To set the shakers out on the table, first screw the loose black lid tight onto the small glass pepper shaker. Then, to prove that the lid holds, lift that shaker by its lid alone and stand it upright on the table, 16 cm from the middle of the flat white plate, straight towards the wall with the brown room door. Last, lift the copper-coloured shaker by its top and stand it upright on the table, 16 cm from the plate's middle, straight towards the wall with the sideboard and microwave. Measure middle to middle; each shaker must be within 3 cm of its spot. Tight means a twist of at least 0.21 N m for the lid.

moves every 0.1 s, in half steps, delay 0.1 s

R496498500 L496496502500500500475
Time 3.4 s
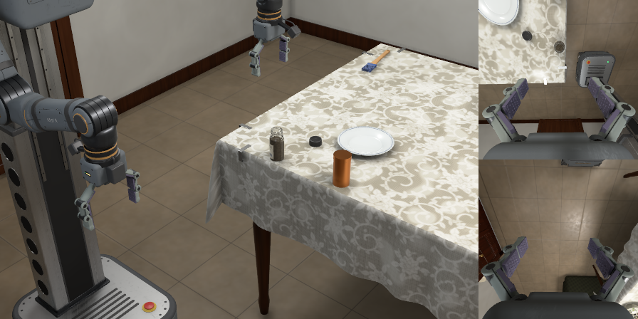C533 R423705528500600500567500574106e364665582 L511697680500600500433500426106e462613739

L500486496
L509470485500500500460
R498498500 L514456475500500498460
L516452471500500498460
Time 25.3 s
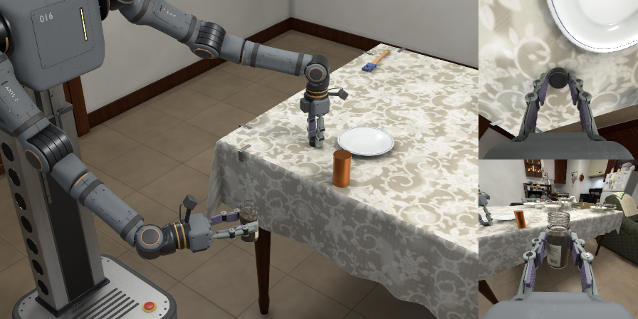C533 R492740564596500528528500404041e377699586 L545763693500600500535500406037e467685704

L494444496498480498500
L491426483498472500500
L485426463498470500500
L478440436500466502500
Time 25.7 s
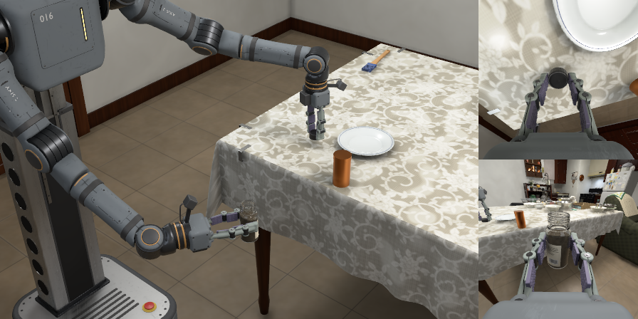C533 R492740564596500528528500404041e377699586 L545754691501600500546499411037e465684709

L474456412500464502500
L469466392500462502500
L468470380500464500500
L465472373498464500500
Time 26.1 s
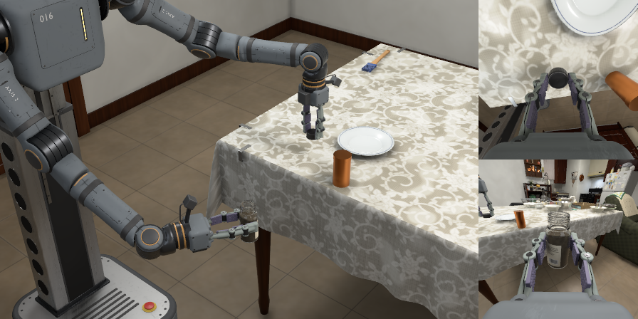C533 R492740564596500528528500404041e377699586 L541747676501600500564500423037e465686707

L465472373498464500500
L465472373498464500500
L465472373500464500500
L465472373500464500500
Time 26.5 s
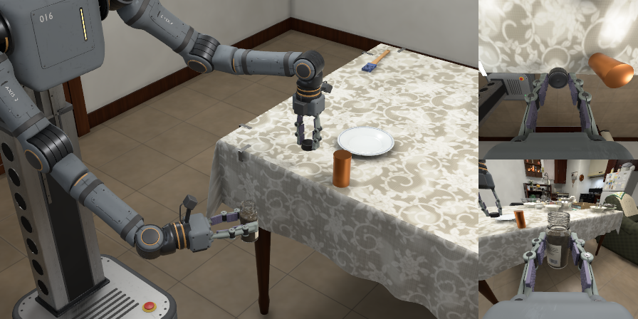C533 R492740564596500528528500404041e377699586 L535742654501600500579499438037e463691695

L463470373500464500500
L458466377498464500500
L454460381498464500500
L450454384498464500500
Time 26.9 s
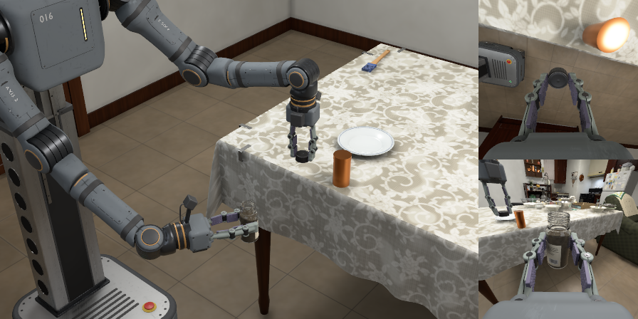C533 R492740564596500528528500404041e377699586 L528737630501600500591499460037e461693675

L448450388498464500500
L446446388500464500500
L446446388500464500500
L444446388500464500500
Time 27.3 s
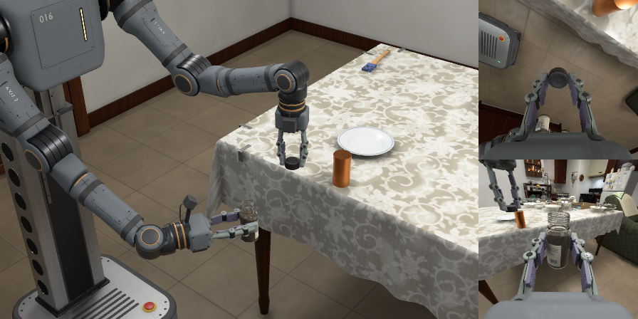C533 R492740564596500528528500404041e377699586 L521730613501600500597499478037e458692663

L444446390498464502500
L444446390498464500500
L445448392498464500500
L443452396500464500500
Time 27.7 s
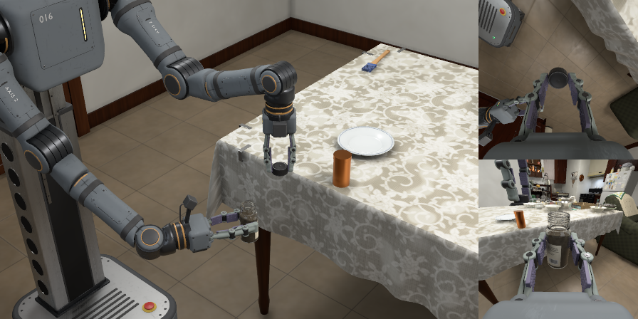C533 R492740564596500528528500404041e377699586 L512721593501600500600499499037e454687648

L443460402498464500500
L442468410498468500500
L442478418498470500500
L443486426498474500500
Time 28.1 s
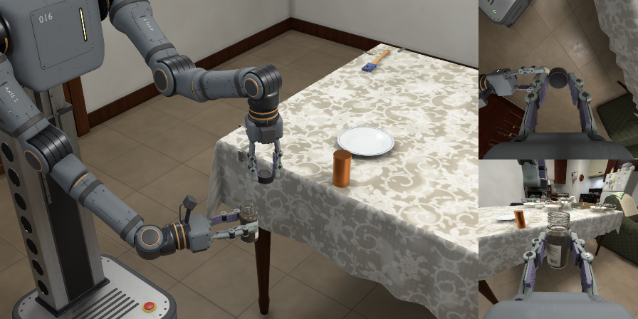C533 R492740564596500528528500404041e377700586 L502714576501600500598499520037e449679636

L448496436498476500500
L461512453498482500500
L474528470
L485536487
